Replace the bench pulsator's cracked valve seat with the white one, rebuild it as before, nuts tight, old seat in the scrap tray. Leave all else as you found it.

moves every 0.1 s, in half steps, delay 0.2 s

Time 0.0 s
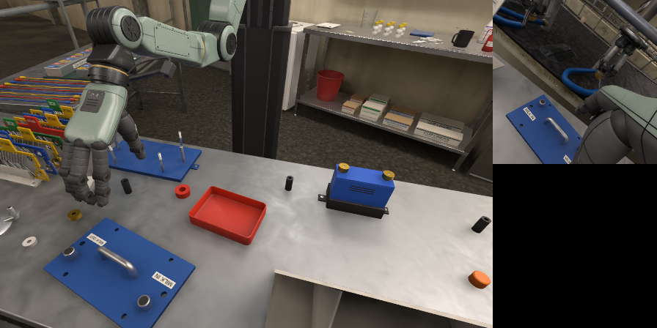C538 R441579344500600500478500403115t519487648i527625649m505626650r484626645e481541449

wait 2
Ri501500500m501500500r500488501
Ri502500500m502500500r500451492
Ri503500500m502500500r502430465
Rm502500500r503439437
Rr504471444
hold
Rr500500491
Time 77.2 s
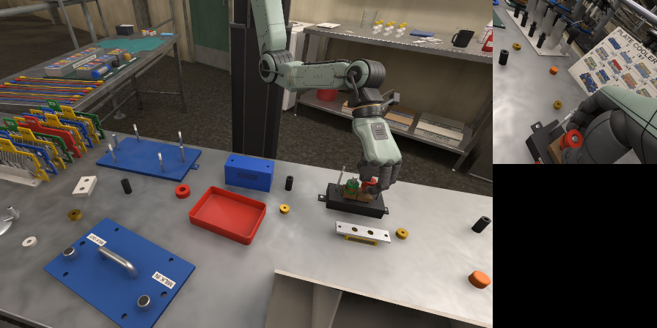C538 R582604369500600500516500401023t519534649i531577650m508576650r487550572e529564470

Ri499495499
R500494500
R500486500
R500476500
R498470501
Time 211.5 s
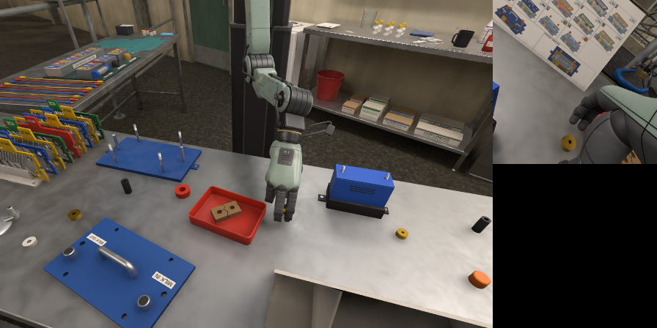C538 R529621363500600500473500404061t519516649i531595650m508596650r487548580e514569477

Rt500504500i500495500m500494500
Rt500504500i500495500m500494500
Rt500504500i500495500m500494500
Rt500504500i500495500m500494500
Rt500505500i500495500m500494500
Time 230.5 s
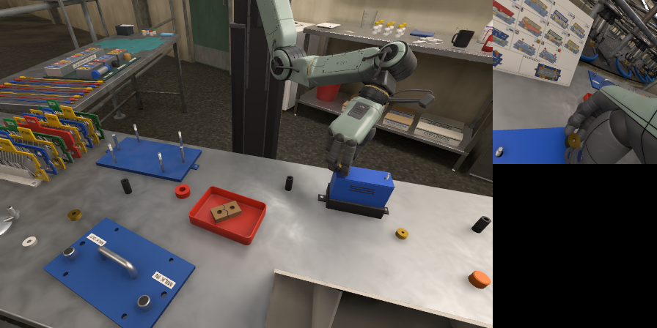C538 R565596373500600499421499438018t516536647i533571650m507574650r486552567e538560464

Rt501494500i499505499m500506499r500499502
Rt502491501i500514500m501509500r500498506
Rt503489501i498519499m501511500
Rt503491501i498516500m501509501r500499507
Rt503493501i499505500m500505500r501499506
Rr501499506
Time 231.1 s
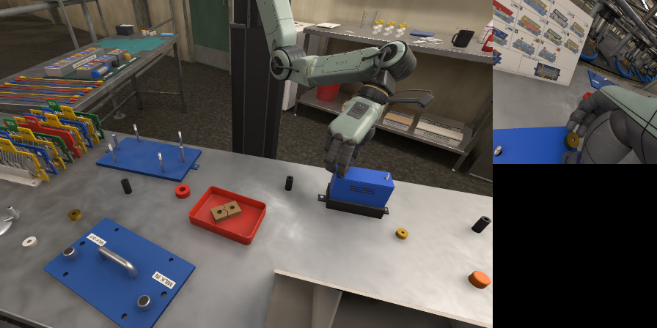C538 R565596374500600499421500438040t518526648i531587649m508584650r486550573e538560464

Rt500501500i500497501
Rt500503500i500498500
R502484499500498500500i500499500
R505464496500496500500t500502500
R515462487500486500500
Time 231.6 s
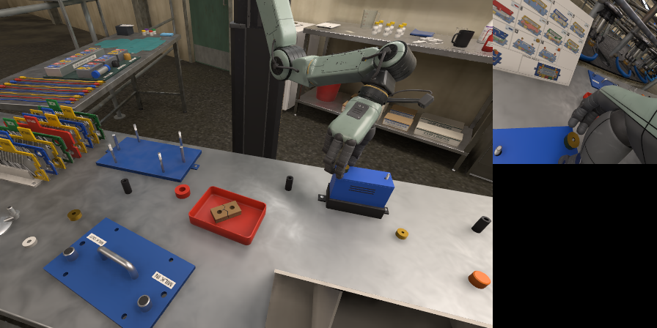C538 R565596374500600500422500438046t520523649i531588650m508588650r487549579e538560464

R528474474500472500500
R537490466500464500500
R538500465500462500500
R537504466500462500500
R537506466499462498500
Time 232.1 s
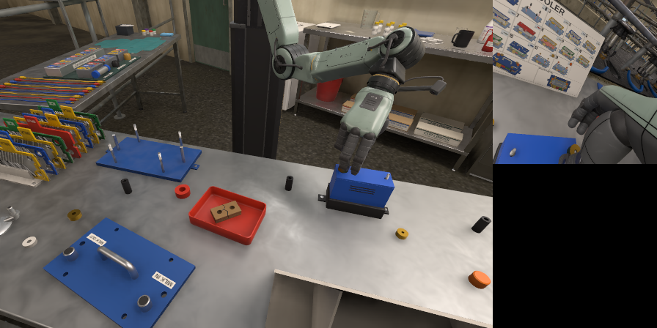C538 R572589368500600500437500422044t520524649i531588650m508588650r487549579e540557461

R537506466499462498500
R538508465499462498500
R538508465499462498500
R538508465499462498500
R537508466499462498500
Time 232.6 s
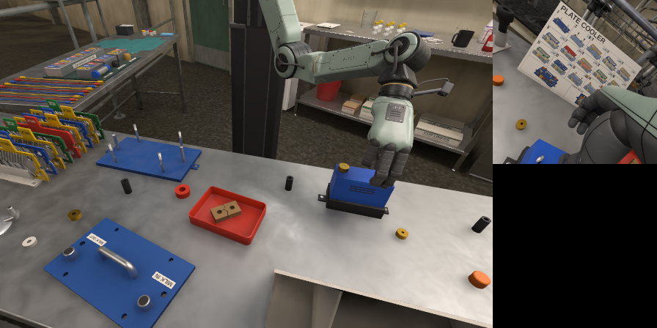C538 R582591358499600500469500405044t520524649i531588650m508588650r487549579e541555457

R537508466499462498500
R538510465499462498500
R536514465502462499500
R534522466500464497500
R532536470499468498500
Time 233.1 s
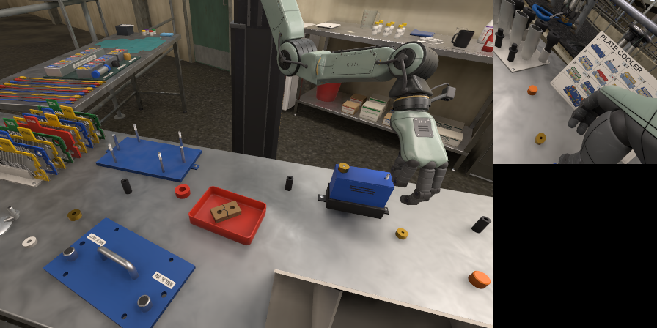C538 R594594348499600500509501400044t520524649i531588650m508588650r487549579e542550450

R521562482499478498500
R509586492
R500590500
R498574501
R498546501
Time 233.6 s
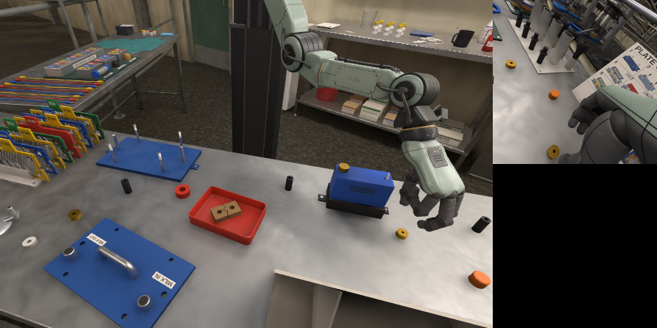C538 R599609344499600501525501403044t520524649i531588650m508588650r487549579e543546445

R498520501
hold
hold
R500510500t500501500
R500520500t500504500i500496500m500496500
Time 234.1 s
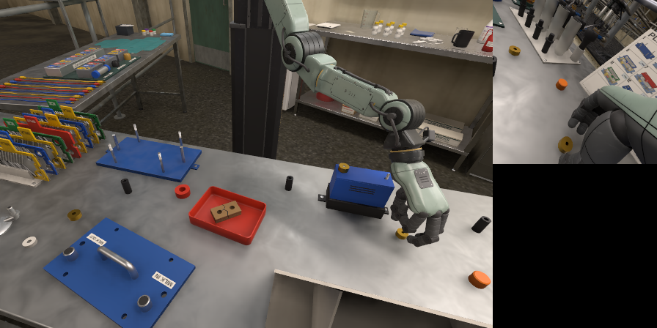C538 R598617344500600500525500403044t520524649i531588650m508588650r487549579e543546445

R500524500t500505500i500495500m500495500
R499520498t500505500
R500514500t500505500i500495500m500495500
R500510500t499504500i500495500m500495500
Rt499504500i500495500m500495500
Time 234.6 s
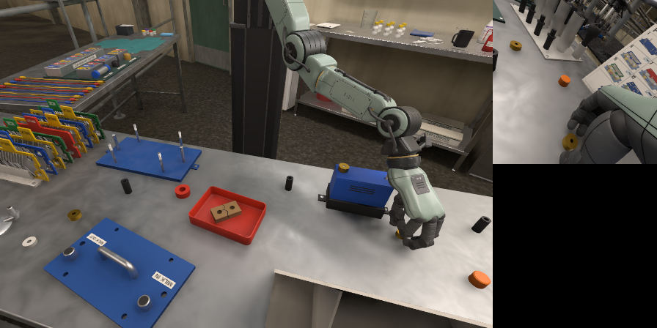C538 R598622343500600500525500403034t520529649i531583650m508583650r487549579e544545444

Rt500505500i500495500m500495500
Rt500505500i500495500m500495500
Rt500505500i500495500m500495500
Rt500505500i500495500m500495500
Rt500501500i500497500m500498500
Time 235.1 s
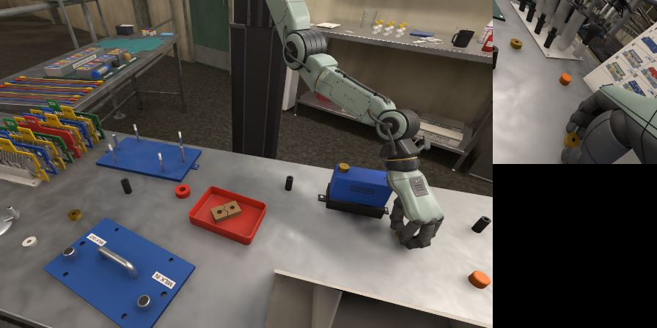C538 R598623343500600500525500403020t520536649i531575650m508574650r487549579e544544443

Rt500505498i499499499m500499499r500500499
Rt500507498i499499499m500499499r500500496
R498494501t500508498i499497499m500497499
R500486500r500500496
R500478500r500500497
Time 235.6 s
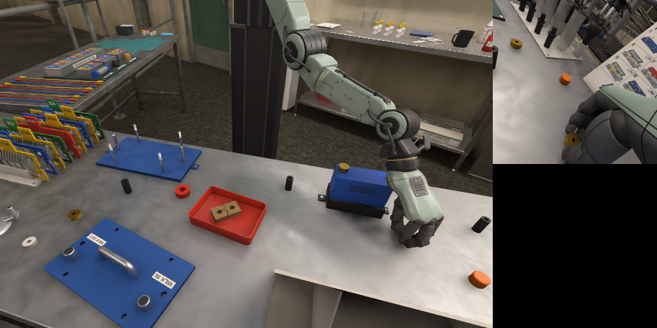C538 R598623344500600500525500403017t519537649i531574650m508574650r487549577e544545444

R500474500
R500482500t501506499r500501497
hold
hold
hold
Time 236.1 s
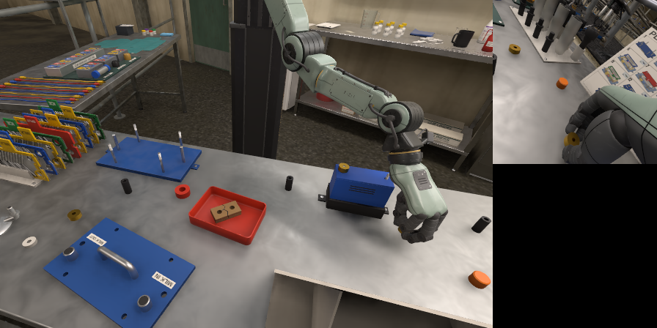C538 R598618344500600500525500403017t519537649i531574650m508573650r487549572e543546445

R500490500
R500482500
R500474500
R498464501
R497450505500498500500
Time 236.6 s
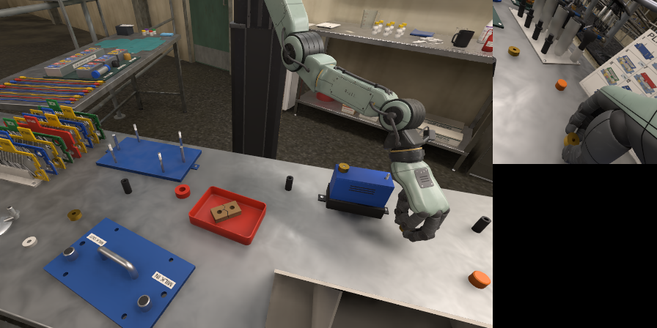C538 R598616343500600500525500403017t520537649i531574650m508573650r487550572e543546445

R495440512
R491434526500496500500
R487430540500494500500
R483434554501494502500
R479440565501492502500
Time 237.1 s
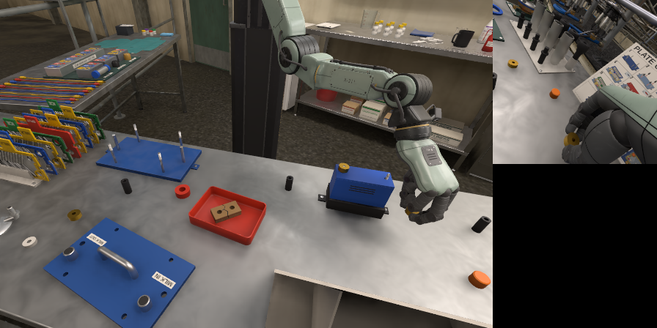C538 R596598349500600499528499404017t520537649i531574650m508573650r487550572e540552451

R477454569501490502500
R477476566501490502500
R481492552501494502500
R491498526501496502500
hold
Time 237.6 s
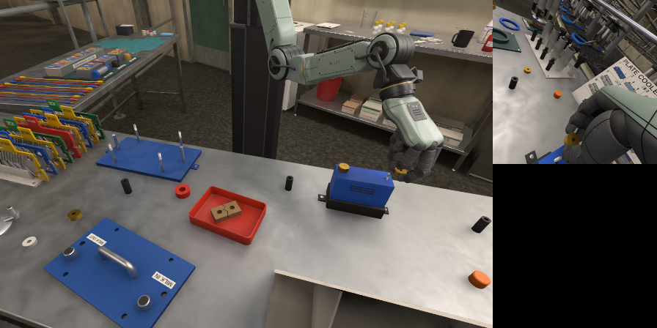C538 R591588365500600498534498406017t520537649i531574650m508573650r487550572e534560463

hold
R500502500
R498502501
R500510500
R502516499
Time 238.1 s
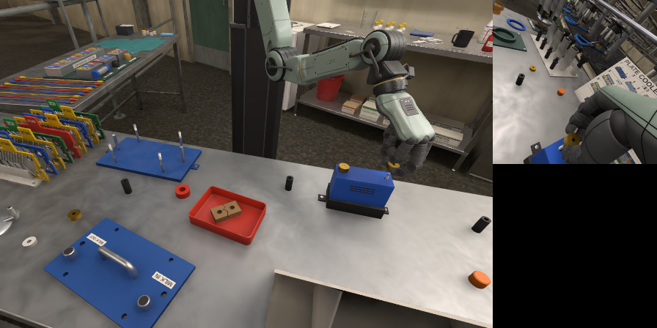C538 R590588366499600499535499406017t520537649i531574650m508573650r487550572e533561463

R500518500
R500518500
R500518500
R500516500
R500512500
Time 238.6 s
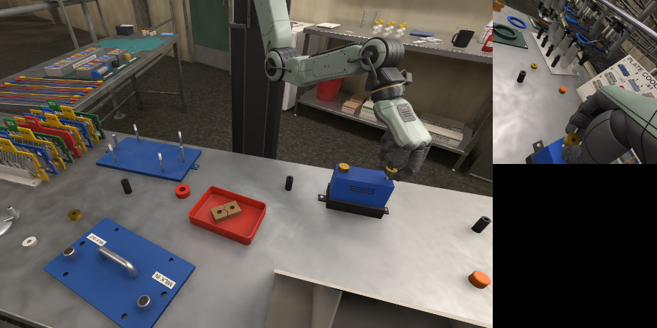C538 R590593366499600499535499406017t520537649i531573650m508573650r487550572e533561464

R500506500
R500502500499502498500
hold
R500502500500500500500
hold
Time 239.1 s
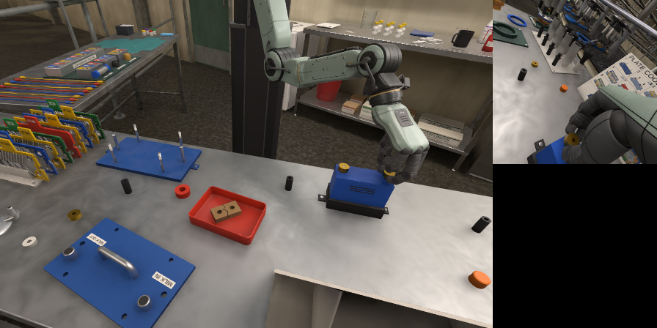C538 R590595366500600498535498406017t519537649i531573650m508573650r487550572e533562465

Rt500504499i500498499m500498499
Rt500501500i500499500m500499500
Rt500499500i500501500m500501500
hold
Rt500499500i500502500m500502500
Rt500499500
Rt500496500i500505500m500505500
Rt500493500i500507500m500508500r500499503
Ri500507500m500508500r500499506
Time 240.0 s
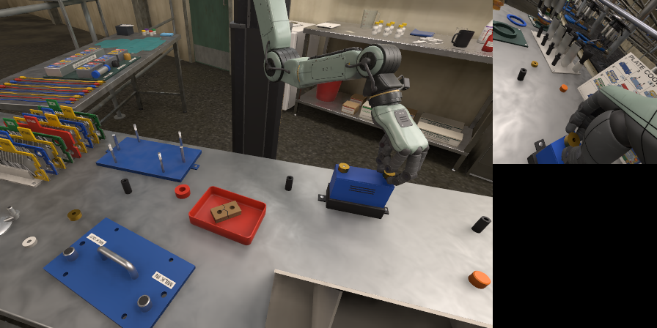C538 R590595366500600498535499406023t519534649i531576650m508576650r487550572e533562465

Rt500497499r500499506
Rr500500505
hold
hold
hold
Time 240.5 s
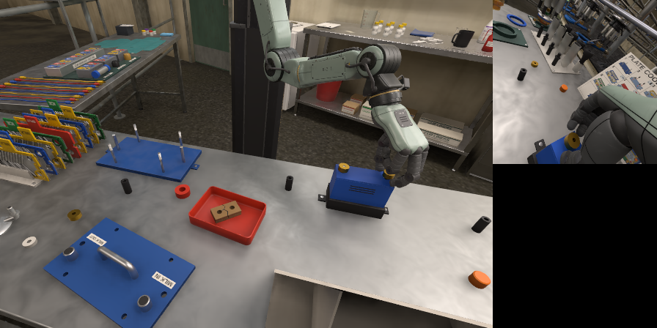C538 R590595366500600498535499406035t519529648i531583650m508583650r487549579e533562465

R507500496
R526498484503500500500
R538498473504500499500
R533498464
R515498459t501505500
R492498457t499507500
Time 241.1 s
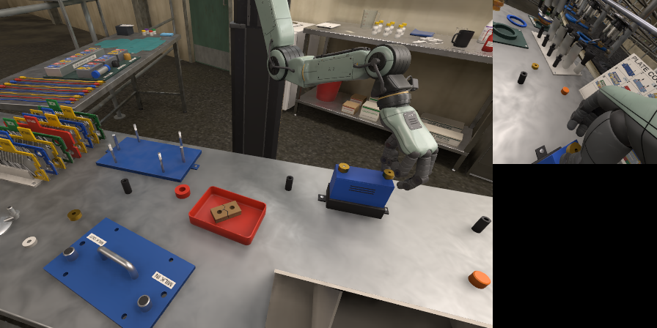C538 R596595363500600501535501406040t520524649i531583650m508583650r487549579e537557459

R472500466t497507499
R454500486t494504499
R454502510
R467504533t495496501
R485502541t497494501
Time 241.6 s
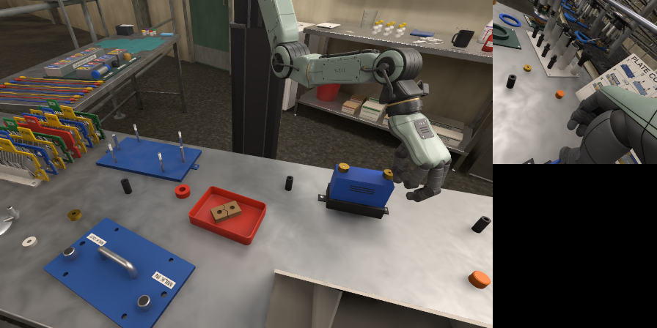C538 R592594355500600500535500406028t521536648i531583650m508583650r487549579e535556456

R508504540t499492502
R526504531t502492501
R537502513t505494501
R539500493t508499500
R531500474t508503500
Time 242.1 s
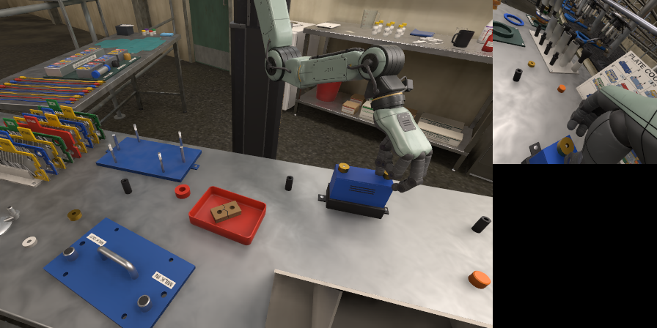C538 R592595364500600500535500406039t513525649i531583650m508583650r487549579e535559461

R516498463t506507500
R494498458t502509499
R472500466t499509499
R457500486t495507499
R454502510t493503500
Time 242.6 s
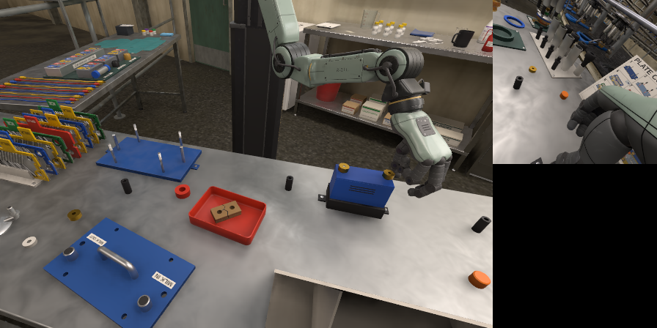C538 R596595356500600501535501406034t527530649i531583650m508583650r487549579e538555455

R466504531t492497500
R485504541t494492501
R508504543t497489502
R526504533t501488502
R538502515t505491502
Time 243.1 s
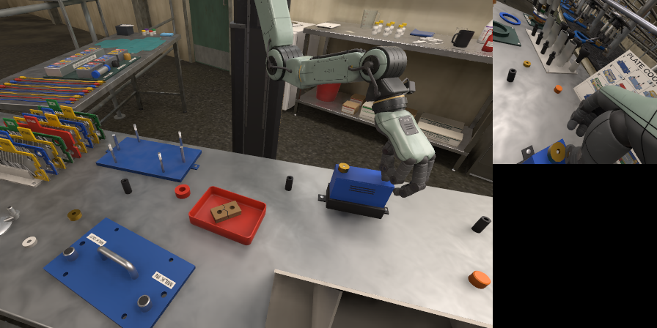C538 R589595361500600500535500406028t514536647i531583650m508583650r487549579e533560461

R540502495t508497501
R531500474t508502500
R515500462t506506500
R492498457t503508499
R472498466t499509499
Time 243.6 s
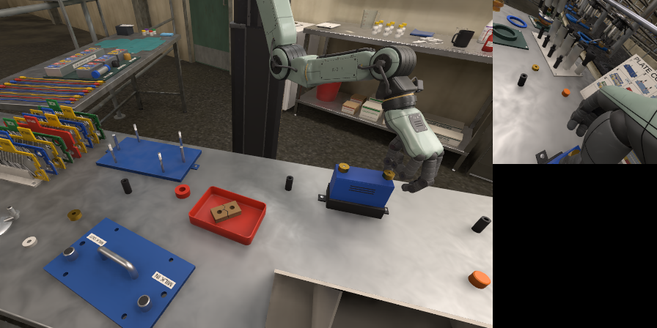C538 R597595361500600501535501406043t521521650i531583650m508584650r487549579e538556457

R457500486t495507499
R454502510t492503499
R465504532t492497500
R484504543t493492501
R506504545t497488502
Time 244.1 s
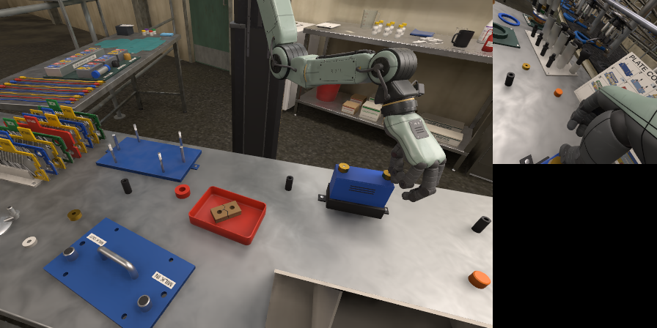C538 R590594356500600500535500406025t522539647i531583650m508584650r487549579e534558458

R526504533t500488502
R538502515t504492502
R542502494t507497501
R532500473t507502501
R516500460t506506500
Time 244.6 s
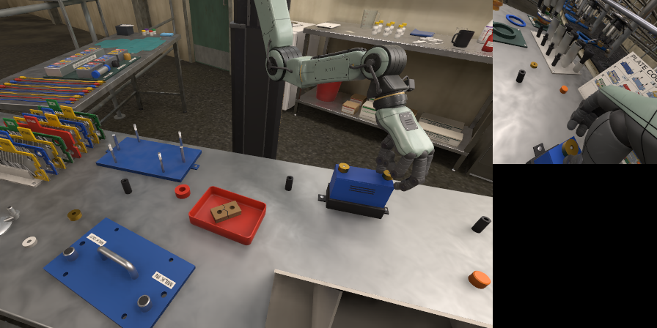C538 R594595364500600500535500406042t514522649i531583650m508584650r487549579e536559460

R491500458t502508500
R469500469t499509499
R454500486t495507499
R450502508t493502499
R463504531t493497500
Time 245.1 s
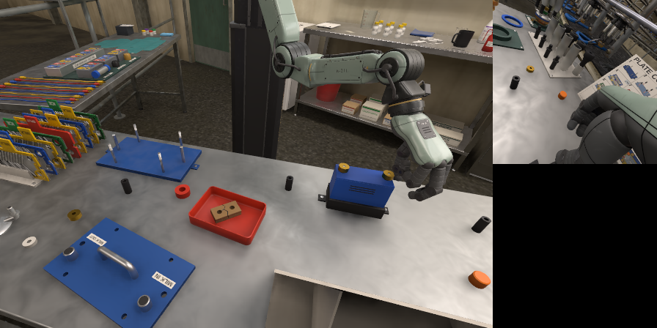C538 R595595355500600500535500406032t526532649i531583650m508584650r487549579e537555455

R485504544t495493501
R510504546t498491501
R527502535t500491501
R540502516t504494501
R542502494t506499501
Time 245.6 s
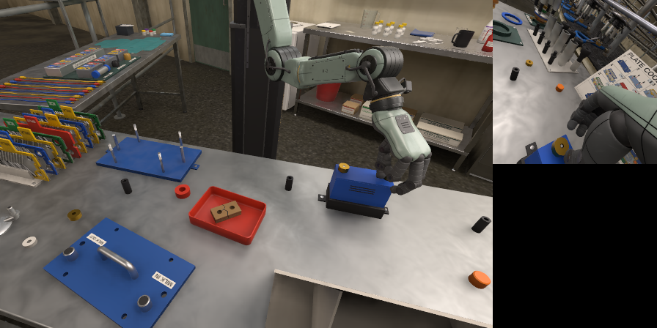C538 R590595363500600500535500406035t514529648i531583650m508583650r487549579e534560462

R534500472t506503500
R516500460t505506500
R490500457t502507499
R467500467t499506499
R453500487t496504499
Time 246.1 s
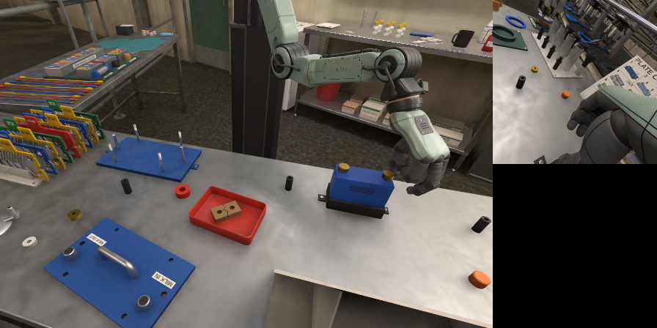C538 R597595357500600501535501406037t524527649i531583650m508584650r487549579e538555455

R451502510t494501500
R465504532t494497501
R486502546t496494501
R510504546t499493501
R528502534t502494501
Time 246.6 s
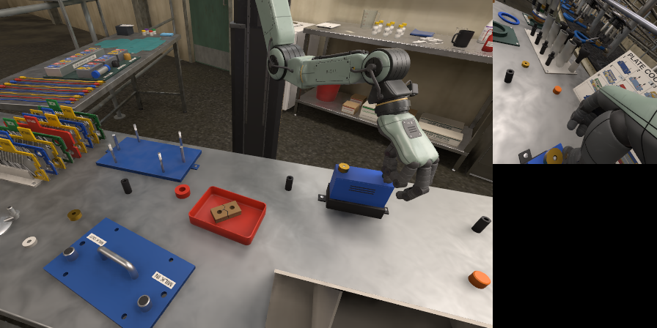C538 R588595359500600500535500406030t518534648i531583650m508584650r487549579e533559460

R540502513t504497501
R542500491t505500501
R532500470t504503500
R516500460t502504500
R489500459t500505499
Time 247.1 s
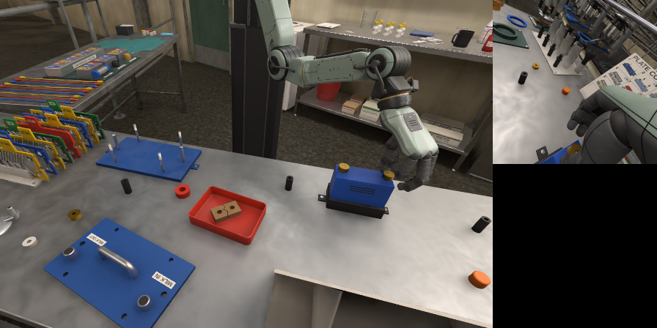C538 R596595363500600500535500406041t520523650i531583650m508584650r487549579e537557459

R467500467t499505499
R452500486t496503499
R450502508t493500500
R465504532t494496500
R485504547t496494501
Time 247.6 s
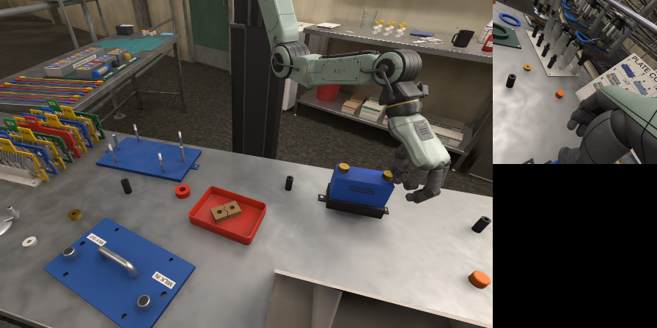C538 R592595355500600500535500406029t523535648i531583650m508584650r487549579e535556456

R507504555t499493501
R517502545
R511502525t502497500
Rt502499500
Rt502500500
